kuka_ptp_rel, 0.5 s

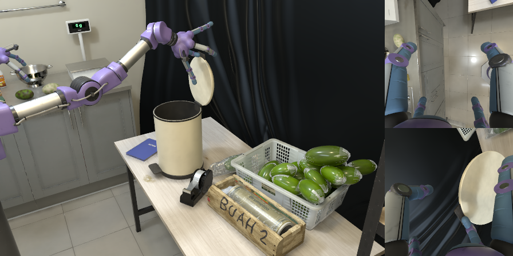R joints 85 9 33 7 -70 -72, 984 -463 1347, 80 -32 -50, 24 94 -22, 109, tips 0 -64 179, 144 0 159, 1 64 178, -144 0 160. L joints 24 104 136 -118 106 -62, 431 401 1232, 37 13 -92, 31 -95 -2, 195, tips 0 110 179, 110 0 179, 0 -110 179, -110 0 179. Camera -307 -1477 1812, 67 58 -46, 64 -77 -4

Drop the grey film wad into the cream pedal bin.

R: PTP_REL {A1 -7.11, A2 0.43, A3 12.92, A4 3.87, A5 -8.82, A6 3.80}
R: GRIP(176.1)
R: SET_thumb({thumb_x 0.0, thumb_y -35.7, thumb_z 0.1})
R: SET_middle({middle_x 0.7, middle_y 38.7, middle_z -0.5})
L: PTP_REL {A1 0.20, A2 -0.48, A3 0.04, A4 -0.52, A5 0.65, A6 -0.27}
